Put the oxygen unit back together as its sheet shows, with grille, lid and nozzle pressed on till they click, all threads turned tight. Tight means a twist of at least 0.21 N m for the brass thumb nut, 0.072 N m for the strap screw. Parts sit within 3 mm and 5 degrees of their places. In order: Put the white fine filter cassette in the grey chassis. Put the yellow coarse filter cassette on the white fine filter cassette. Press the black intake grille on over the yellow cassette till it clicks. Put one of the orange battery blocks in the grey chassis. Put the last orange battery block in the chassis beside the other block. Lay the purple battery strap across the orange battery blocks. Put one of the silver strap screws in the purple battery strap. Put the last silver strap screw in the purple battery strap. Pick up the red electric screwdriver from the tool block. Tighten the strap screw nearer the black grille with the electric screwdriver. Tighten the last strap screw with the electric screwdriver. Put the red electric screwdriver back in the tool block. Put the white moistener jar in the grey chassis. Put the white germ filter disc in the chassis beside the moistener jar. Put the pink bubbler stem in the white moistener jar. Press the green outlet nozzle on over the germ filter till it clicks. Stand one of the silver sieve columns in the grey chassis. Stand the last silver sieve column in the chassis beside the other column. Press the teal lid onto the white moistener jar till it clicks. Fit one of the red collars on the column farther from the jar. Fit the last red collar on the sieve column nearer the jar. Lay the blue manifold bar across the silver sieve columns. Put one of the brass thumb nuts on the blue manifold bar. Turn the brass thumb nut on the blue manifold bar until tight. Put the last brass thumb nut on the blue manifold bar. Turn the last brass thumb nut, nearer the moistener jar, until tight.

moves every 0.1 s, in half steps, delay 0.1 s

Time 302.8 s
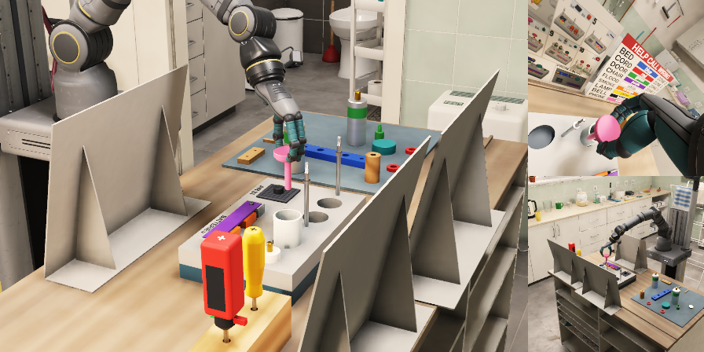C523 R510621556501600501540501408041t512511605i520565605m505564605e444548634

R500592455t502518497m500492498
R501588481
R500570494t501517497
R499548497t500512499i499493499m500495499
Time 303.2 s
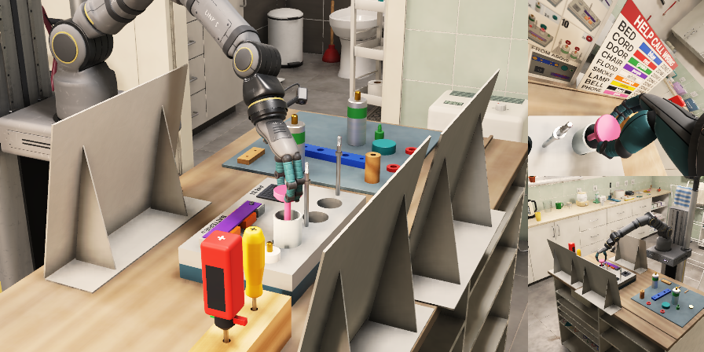C523 R510634549501600501533501406041t513511605i520565606m505564605e450557628

R500530500
R500516500
hold
hold
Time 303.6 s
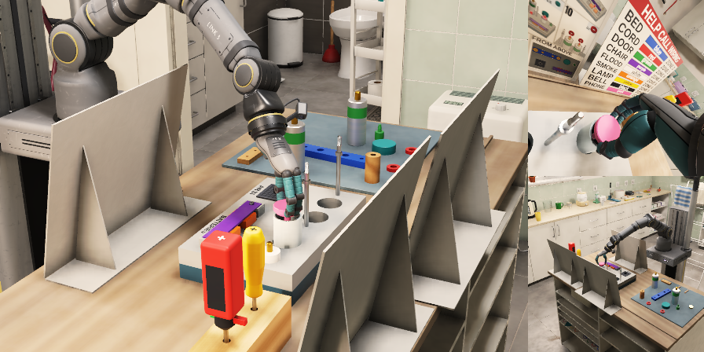C523 R510640548501600501533500406041t513511605i520565606m505564605e452560627

R500500500
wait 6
R498506499
R497510501499502502500
R497514501
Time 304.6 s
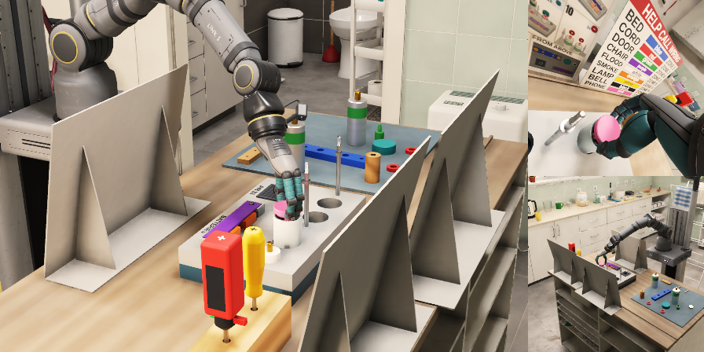C523 R510640548501600500533500406041t513511605i520565606m505564605e452560627

R498512499
R498508499500500500500
hold
hold
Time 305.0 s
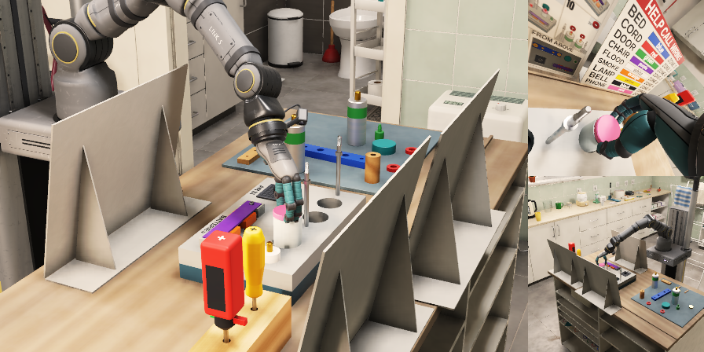C523 R509642549500600500533500405041t513511605i520565606m505564605e453561627

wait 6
Rt501506499i499497499m500497499
Rt499500500i500499500m500499500
Rt500499500i500501500m500501500
Rt500499500i500502500m500502500
Rt500498500i500503500m500503500
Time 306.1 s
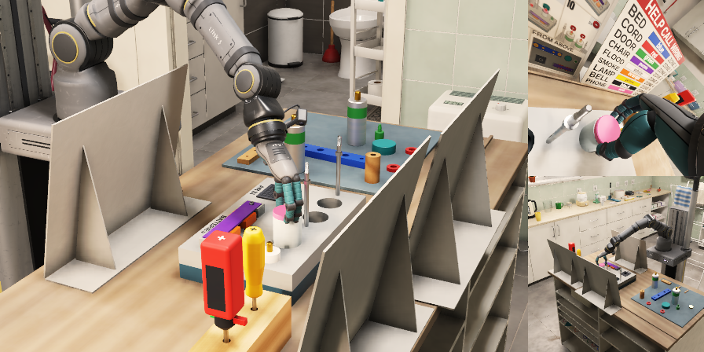C523 R509642549500600500533500406044t512509605i520566606m505565605e453561627

Rt500497500i500503500m500503500
Rt500497500i500505500m500506500
Rt500499500
Rm500503500
Rt500501500
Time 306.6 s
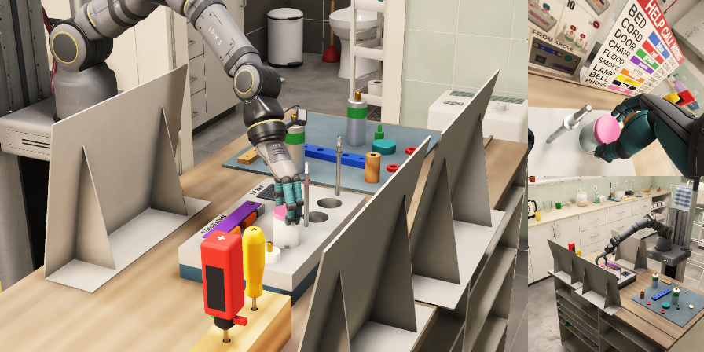C523 R509642549500600500533500406052t512506605i520571606m505571605e453561627

R500486500t500505500i500496500m500495500
R499462502t500510500
R506432513500498500500t500504500i500496500m500495500
R515408534500496500500t500504500i500495500m500495500
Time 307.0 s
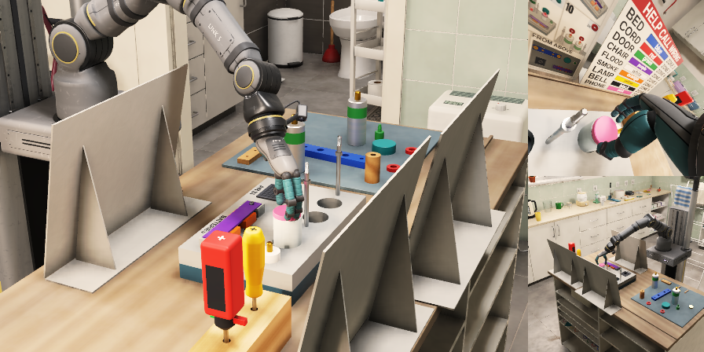C523 R509639549500600500533500406043t513512605i520568606m505567605e453560627

R528404562500494500500t500503500i500495500m500496500
R539412588500490500500t500501500i500499500m500499500
R548430609500488500500t501507499i500497499m500497499
R553446619502488501500t500501500i500499500m500499500
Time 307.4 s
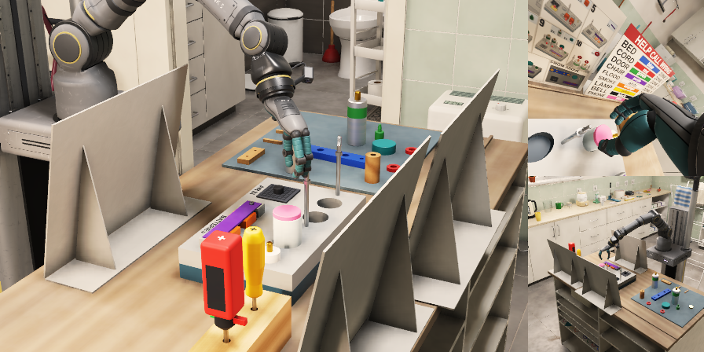C523 R514625559501600500537500407037t513515605i520565606m505564605e450553634

R556460627502488501500t500507499i500495500m500496499
R557470629502486501500t500499500i500499500m500501500
R556480629500486500500m500501500
R556486629500486500500
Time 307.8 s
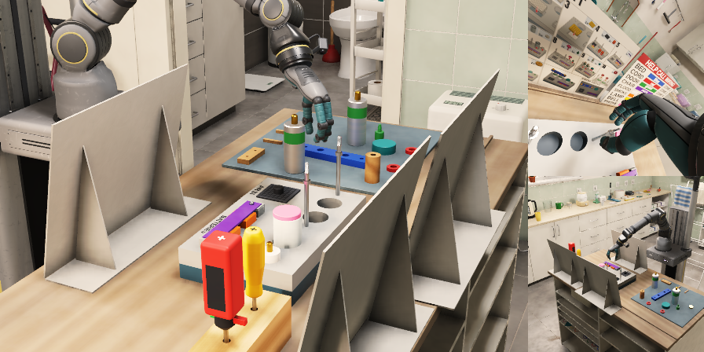C523 R523618580501600500543500410030t513519604i520561605m505562605e448548644

R550490616500488500500t500498500i500501500
R542494596502490501500
R530498567
R518498537502496501500
